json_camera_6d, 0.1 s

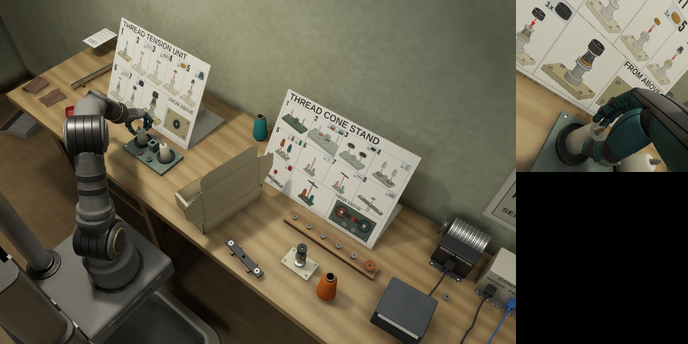R -387 -140 1446, -2 59 80, 81 -46 36, 28, tips 12 18 105, 20 58 106, 5 59 105. Base. Camera 1108, 0 -63 -78
{"arm": {"position": [-0.387, -0.140, 1.446], "rotation": [-0.588, -0.656, 0.473, 0.809, -0.464, 0.361], "gripper": 0.028, "thumb": [0.012, 0.018, 0.105], "index": [0.020, 0.058, 0.106], "middle": [0.005, 0.059, 0.105]}, "base": [0.000, 0.000, 0.000]}

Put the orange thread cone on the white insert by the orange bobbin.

{"arm": {"position": [-0.370, -0.149, 1.416], "rotation": [-0.584, -0.657, 0.477, 0.812, -0.457, 0.364], "gripper": 0.033, "thumb": [0.012, 0.015, 0.105], "index": [0.020, 0.064, 0.106], "middle": [0.005, 0.063, 0.105]}, "base": [0.000, 0.000, 0.000]}
